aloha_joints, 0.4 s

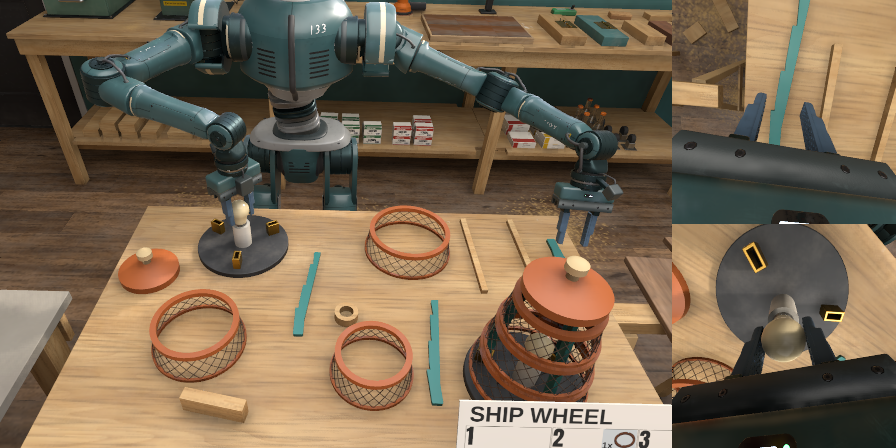R joints 88 33 -98 102 -93 81 -157, 441 -102 97, 0 2 -100, -74 68 1, 44. L joints 40 67 -26 54 -103 76 -31, 482 640 82, 33 -4 -94, -11 -99 1, 42. Torso joints 485. Base. Camera 1286 109 766, -77 1 -63, -1 100 2
[0.692, 1.173, -0.447, 0.947, -1.800, 1.322, -0.547, 0.38, 1.544, 0.567, -1.710, 1.786, -1.618, 1.407, -2.748, 0.40, 0.485, 0.000, 0.000, 0.000]

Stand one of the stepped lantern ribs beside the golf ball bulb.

[0.695, 1.127, -0.464, 0.893, -1.821, 1.278, -0.561, 0.38, 1.546, 0.566, -1.711, 1.787, -1.619, 1.411, -1.904, 0.37, 0.484, 0.000, 0.000, 0.000]
